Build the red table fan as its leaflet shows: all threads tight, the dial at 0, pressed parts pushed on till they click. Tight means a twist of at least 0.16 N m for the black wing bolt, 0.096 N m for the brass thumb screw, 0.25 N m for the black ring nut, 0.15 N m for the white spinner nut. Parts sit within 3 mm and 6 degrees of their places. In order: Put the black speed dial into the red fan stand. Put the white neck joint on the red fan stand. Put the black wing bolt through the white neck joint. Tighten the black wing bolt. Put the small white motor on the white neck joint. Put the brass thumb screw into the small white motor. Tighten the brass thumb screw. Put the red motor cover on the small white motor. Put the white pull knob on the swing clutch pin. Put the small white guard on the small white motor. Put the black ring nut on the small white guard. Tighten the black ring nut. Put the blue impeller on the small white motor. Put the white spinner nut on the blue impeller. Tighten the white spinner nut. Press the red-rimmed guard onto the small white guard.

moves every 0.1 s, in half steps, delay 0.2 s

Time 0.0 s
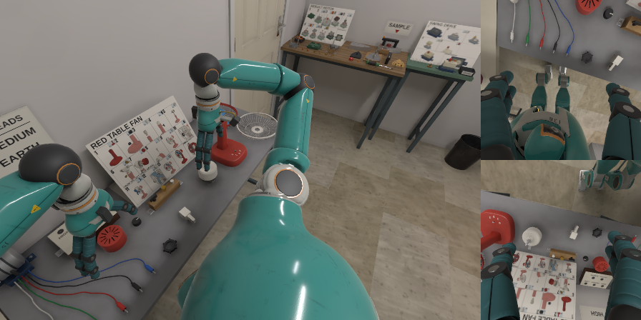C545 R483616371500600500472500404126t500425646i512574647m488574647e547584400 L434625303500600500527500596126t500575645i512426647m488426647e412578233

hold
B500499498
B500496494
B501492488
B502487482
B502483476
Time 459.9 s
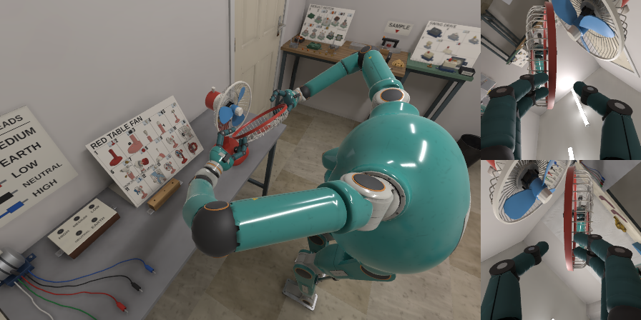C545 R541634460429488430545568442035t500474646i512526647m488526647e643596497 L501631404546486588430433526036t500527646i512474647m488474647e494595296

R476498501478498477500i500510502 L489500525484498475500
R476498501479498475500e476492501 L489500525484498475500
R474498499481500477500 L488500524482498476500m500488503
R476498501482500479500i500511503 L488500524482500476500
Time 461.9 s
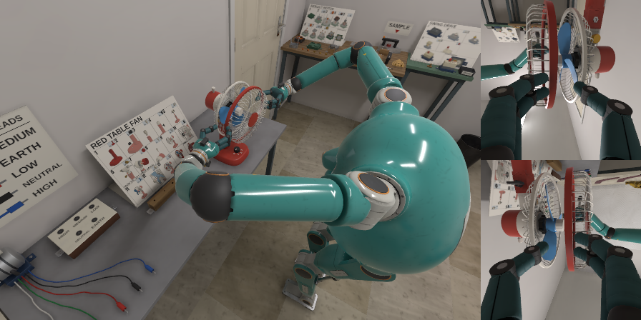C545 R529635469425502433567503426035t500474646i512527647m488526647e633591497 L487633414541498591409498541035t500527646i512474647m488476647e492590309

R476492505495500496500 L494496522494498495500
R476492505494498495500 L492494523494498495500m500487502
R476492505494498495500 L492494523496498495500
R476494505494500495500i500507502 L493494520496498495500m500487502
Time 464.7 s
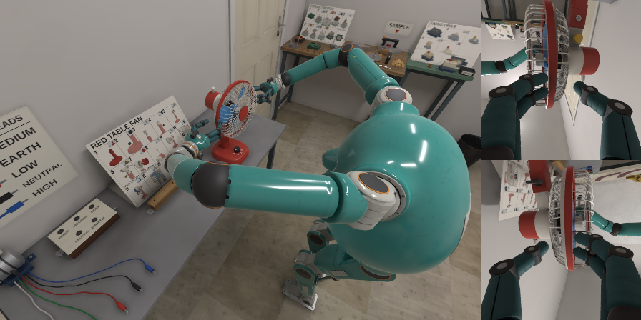C545 R519634478427502432568497427035t500474646i512527647m488525647e621594496 L478632422539499592408504539036t500527646i512474647m488474646e491592318

Ri500502501
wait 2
Ri500501501 L506500508
L507500510m500495503
R494498495
Ri500502502 L505500511
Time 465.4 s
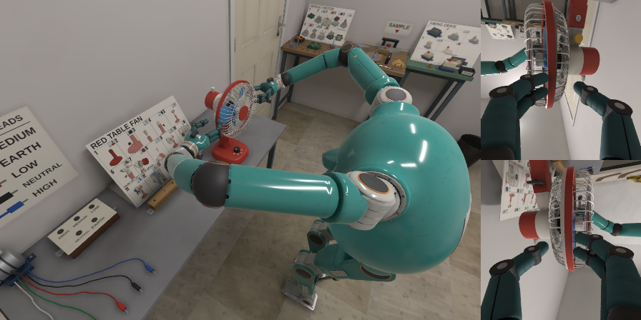C545 R518634478427503432568497427035t500474646i512526646m488525647e621593496 L478632422539499592408504539035t500527646i512475646m488474647e491592318

R494498495498500501500
R492498496 L503500510498498501500
R489498495 Li500499500
R489498495500500503500 Lm500496501
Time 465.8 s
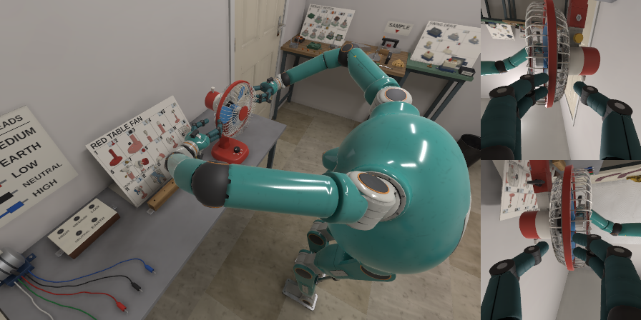C545 R518634479427502432568497427034t500474646i512524646m488525647e621594496 L478632423539500592408504539036t500527646i512475646m488473647e491592318

R489498495i500504502 L502500509500498500500
R488500494
R488500494500500500500i500504502 L502502509m500497501
L503502508498498501500
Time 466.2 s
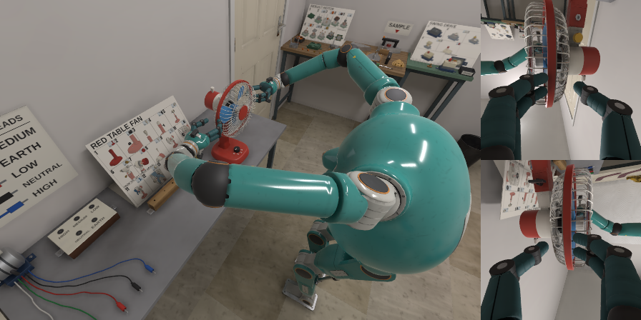C545 R518634479427502431569498427034t500474646i512525647m488525647e620594496 L478632423539499592408504539036t500527646i512474646m488473647e491592318

Lm500498501
Li500500501
R491500492498498501500t500501500i500501501
R491500492498490501500t500504499i500497499m500497499
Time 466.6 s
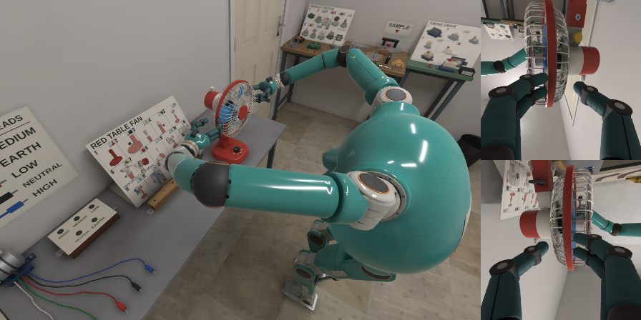C545 R518634479428502431569498428034t500474646i512526647m488525647e620594496 L478632423538499592408504538036t500527646i512474646m488473647e491592318

R490502490500484503500t500508498i500494499m500494499 Lm500498501
R488502491500480503500t500512496i500491498m500491498 Lm500499500
R490502493501480502500t500510497i500492499m500492498
R491504492501478502500t500509497i500491498m500492498
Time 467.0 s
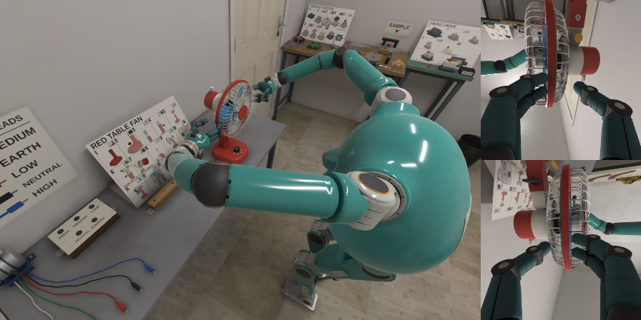C545 R517634478436501423577499436022t500481644i512521645m488520646e614597495 L478632423538500592408504538036t500527646i512474647m488473647e491592318

R491504492500478503500t500504500i500494500m500496500
R490504493500480503500t500504500i500494500m500496500 Lm500501500
R491504492498484501500t500504499i500494500m500496499
R494504492500490500500t500499501i500498501m500500501
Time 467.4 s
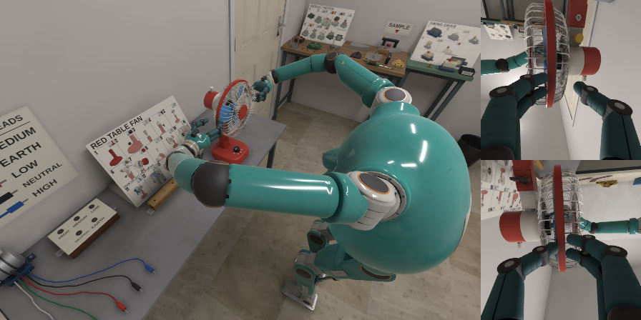C545 R517634477451501413587500451008t500489642i512516644m488513645e604602493 L478632423538500592408504538036t500527646i512475647m488473647e491592318

Rt500497502m500501501 Lm500501500
R495502494e493494498
R497502492t500499501
Ri500497501m500499500 Lm500502500
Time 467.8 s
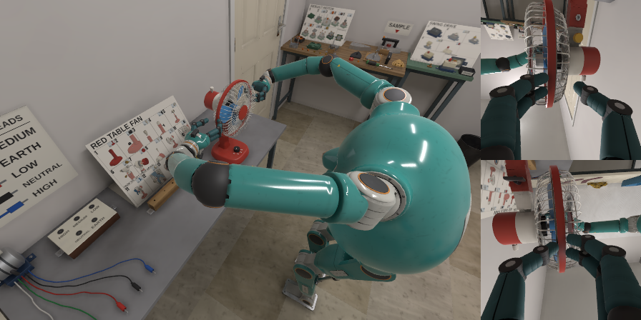C545 R517634477453501412588500453010t500487643i512516645m488514645e602603491 L478632423538500592408504538036t500527646i512475647m488473647e491592318

R495502494
R495502494
Rt500501500m500499500
hold
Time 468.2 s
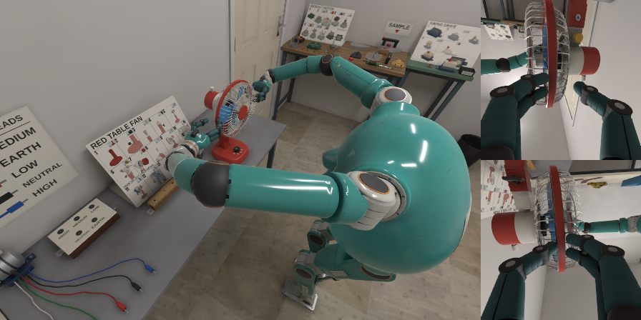C545 R518634477453501412588500453010t500487644i512515645m488514646e602602492 L478632423538500592408504538035t500527646i512476646m488474647e491592318

Ri500497500m500499500 Li500498501m500502500
Rt500501500
Rm500498500 Li500497501
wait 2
R495502496t500502499 L501502504i500496501
R496502498 L499502498
R497502500i500496500 L496502495e502492499
Rt500501500 L494502492m500502499
R498500501 L496500491i500501500
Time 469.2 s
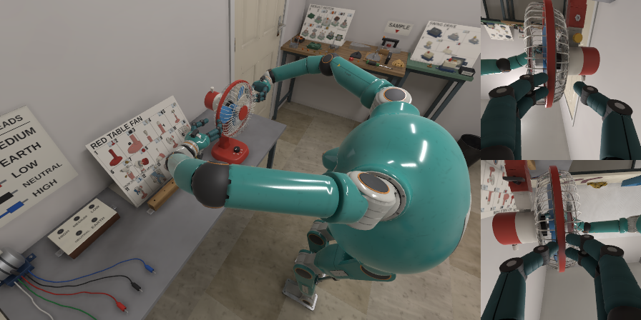C545 R518634477453501412588500453008t500489643i512515646m488514646e602602492 L478632423538500592408504538036t500527646i512473647m488474647e491591318

R497500500t500501500m500497499 L496500491t500504499i500498499m500497499
Ri500497499 L495500494500502500500t500512500i500490500m500487500
L499502496500504500500t500520500i500481500m500478501
L502502499498504501500t500525500i500475500m500474501
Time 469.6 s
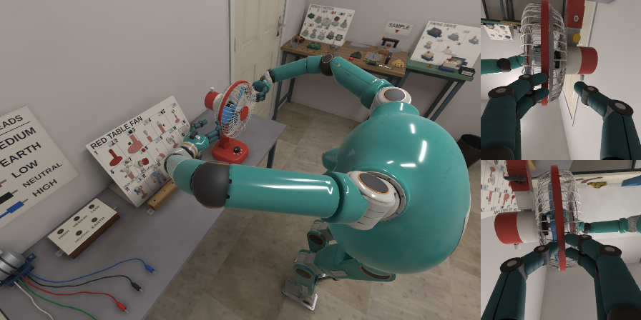C545 R517634477453501412588500453006t500489644i512512646m488513646e602602492 L477632421539500592408503539049t500534646i512468647m488469646e491591317

L502500499498504501500t500525500i500473499m500472500
L500498497500504500500t500518500i500480499m500480499
Rt500502500 L499500498500504500500t500513499
L500500500500504500500
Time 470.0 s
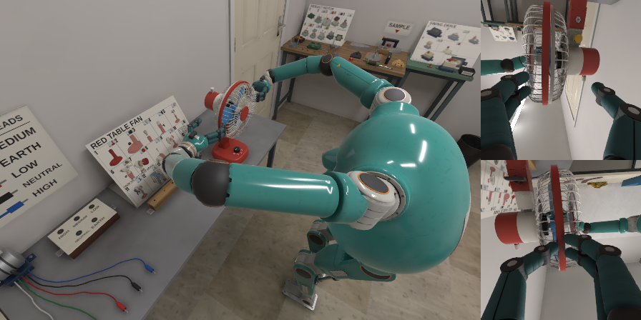C545 R517634477453501412588500453006t500489644i512512645m488513646e602602492 L477632420542501591409503542105t500561646i512439647m488439647e491591317

L502500499498504501500t500503500
Ri500498500m500497499 L502502499498504501500
L502500499500504500500
Ri500497500 L502500499500504500500
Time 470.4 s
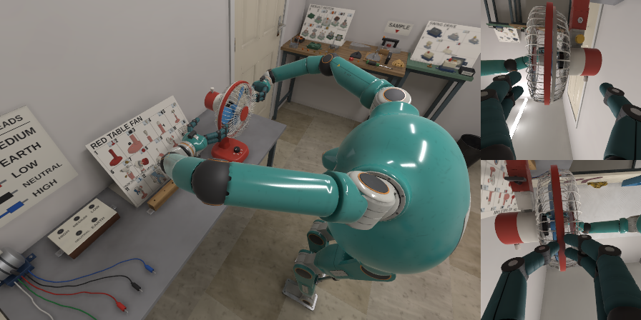C545 R517634477453501412588500453006t500489644i512512645m488513646e602602492 L478632420544502590410503544112t500566646i512437647m488437646e491591319

Rt500502499 L502500499498504501500
L500500497498504501500
L499500498500504500500
L500500500500504500500
